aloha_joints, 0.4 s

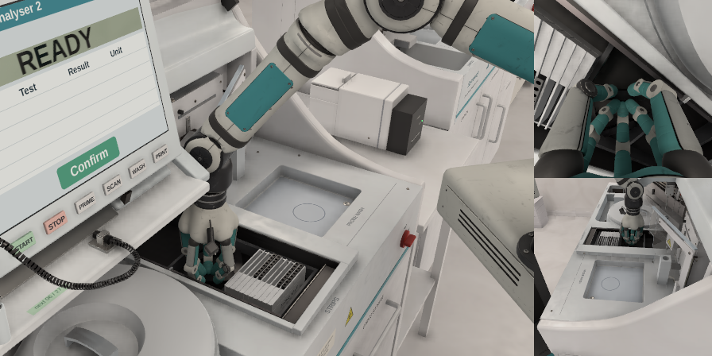R joints -58 61 81 3 37 29, 375 525 18, -2 2 -100, 89 46 -1, 14, tips 0 -27 147, 25 -10 147, 7 9 149, -4 5 149, -10 -4 149. Torso joints 878. Camera -553 695 792, 82 -24 -52, -26 -96 4
[-1.018, 1.068, 1.412, 0.048, 0.651, 0.500, 0.09, 0.000, -0.027, 0.147, 0.025, -0.010, 0.147, 0.007, 0.009, 0.149, -0.004, 0.005, 0.149, -0.010, -0.004, 0.149, 0.878]

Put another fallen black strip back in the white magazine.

[-1.018, 1.064, 1.416, 0.048, 0.652, 0.499, 0.00, 0.000, -0.020, 0.144, 0.016, -0.005, 0.143, -0.001, -0.002, 0.141, 0.003, -0.004, 0.141, 0.001, 0.001, 0.141, 0.878]
